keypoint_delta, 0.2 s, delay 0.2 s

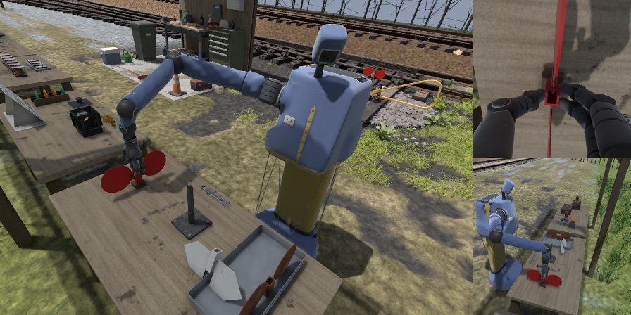R -488 843 1060, 0 100 0, 73 0 -68, 20, tips 0 -21 176, 15 21 177, -15 21 178. Base. Camera 945, 4 56 83, 100 -6 0

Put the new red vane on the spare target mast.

R499472500511499490489499510t500525489i500481493m500480492
